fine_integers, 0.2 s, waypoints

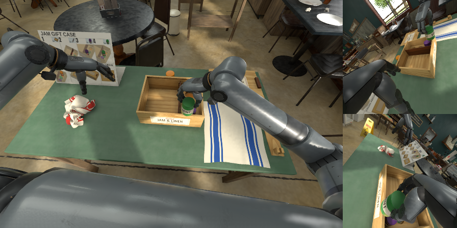R 476 -15 203, -1 0 -100, 44 90 0, 46, tips 16 14 124, 26 78 125, 6 76 124, -14 42 57. L 470 359 261, 0 0 -100, -76 64 0, 96, tips 17 13 122, 29 -106 123, 6 -107 125, -18 -107 121. Base. Head 8 58. Camera 119 10 666, 52 7 -85, 14 -99 0
47591,-1477,20290,-7092,-30468,20,4609,1619,1422,12371,2634,7763,12460,560,7599,12440,-1350,4225,5662,47013,35901,26066,13226,-28456,14,9600,1694,1267,12195,2906,-10599,12348,560,-10692,12459,-1799,-10701,12100,0,0,0,1387,10123

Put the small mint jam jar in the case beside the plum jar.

53893,-2312,20277,-9209,-29955,64,3144,1983,4922,11416,2539,5913,12072,560,5840,11859,-1333,4190,5678,46974,35895,26073,13223,-28454,19,9600,1694,1265,12196,2906,-10599,12349,560,-10692,12459,-1799,-10701,12100,14,0,1,1375,10125
